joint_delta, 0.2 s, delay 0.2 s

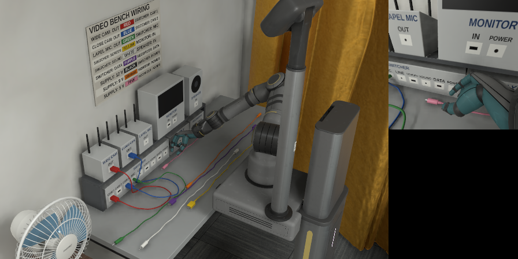R joints 80 69 56 113 11 6 -42, 499 -64 65, 11 63 -77, 99 -16 1, 11, tips 13 23 105, 13 56 106, 5 37 62. Torso joints 590. Base. Camera -454 1285 1174, 46 -72 -52, -84 -54 0

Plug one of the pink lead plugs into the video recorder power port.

R500514495493498499497501t500500500i500500500m500500500 B500500500
